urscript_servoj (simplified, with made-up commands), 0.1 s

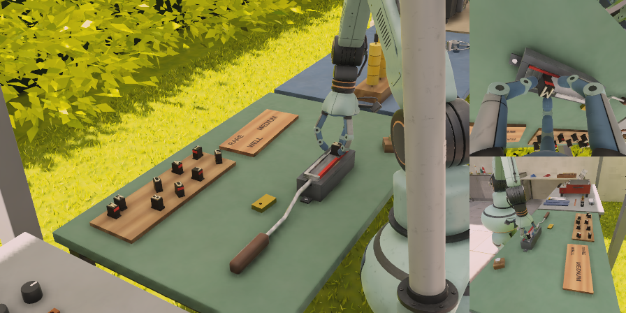R joints 48 30 112 19 44 -150, 290 -292 77, -1 20 -98, 7 98 20, 38, tips 0 -27 146, 23 14 147, -23 13 146. Torso joints 283. Base. Camera -230 879 745, 52 -71 -48, -82 -56 -5
servoj([0.8364, 0.5284, 1.9552, 0.3350, 0.7593, -2.6102])
rq_move(187)
set_thumb([0.000, -0.027, 0.146])
set_index([0.023, 0.014, 0.147])
set_middle([-0.023, 0.013, 0.146])
set_torso([0.283])
set_base([0.000, 0.000, 0.0000])

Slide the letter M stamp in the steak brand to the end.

servoj([0.8407, 0.5340, 1.9555, 0.3662, 0.7901, -2.7176])
rq_move(186)
set_thumb([0.000, -0.028, 0.146])
